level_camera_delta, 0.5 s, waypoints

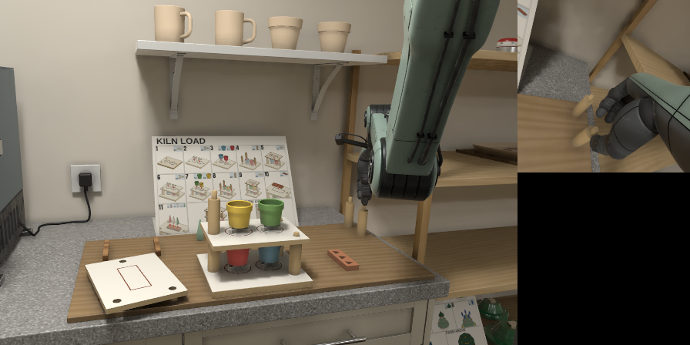R 309 297 1154, 1 100 3, 23 -3 97, 33, tips 20 30 149, 31 82 150, 8 83 150, -14 48 80. Base. Camera 426, 1 20 98, 100 -4 0

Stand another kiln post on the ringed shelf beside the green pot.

R500541500501501500501t500500500i500500500m500500500r500500500 B500500500
